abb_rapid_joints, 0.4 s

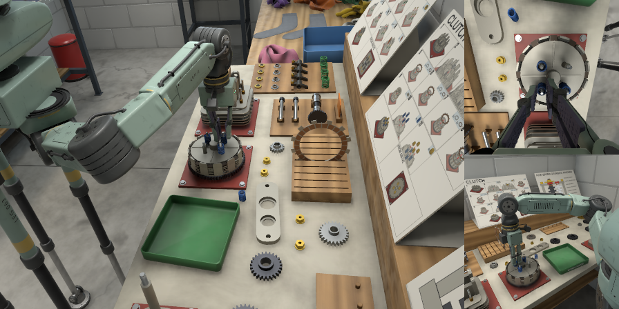R joints 45 110 -73 114 115 -96 -17, 620 121 104, 0 0 -100, -100 -1 0, 16. Torso joints 594. Base. Camera 832 -716 691, -18 77 -61, 98 16 -9
MoveAbsJ [44.6,110.0,-73.3,113.6,115.2,-96.3,-17.3], vmax, fine, tool0;
g_MoveTo 16.3;
Set_torso [594.3];
Set_base [0.0,0.0,0.0];

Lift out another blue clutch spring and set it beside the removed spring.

MoveAbsJ [44.6,110.4,-72.5,113.0,115.8,-97.1,-17.4], vmax, fine, tool0;
g_MoveTo 0.0;
Set_base [0.1,0.0,0.0];
